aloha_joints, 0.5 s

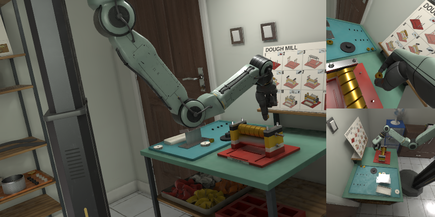R joints -10 24 90 27 -86 -41, 655 212 909, 2 2 -100, 56 83 3, 9, tips 20 37 149, 21 76 150, 8 54 76, -13 52 67. Torso joints 666. Base. Camera -1 -1158 1300, 16 97 -20, 97 -19 -16
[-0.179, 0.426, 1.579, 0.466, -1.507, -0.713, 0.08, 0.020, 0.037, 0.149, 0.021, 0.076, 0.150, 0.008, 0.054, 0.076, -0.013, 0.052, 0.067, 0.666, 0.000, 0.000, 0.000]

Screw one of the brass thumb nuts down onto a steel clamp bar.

[0.024, 0.447, 1.665, 0.539, -1.690, -0.802, 0.00, 0.021, 0.051, 0.145, 0.023, 0.062, 0.146, 0.008, 0.054, 0.075, -0.013, 0.052, 0.068, 0.666, 0.000, 0.000, 0.000]
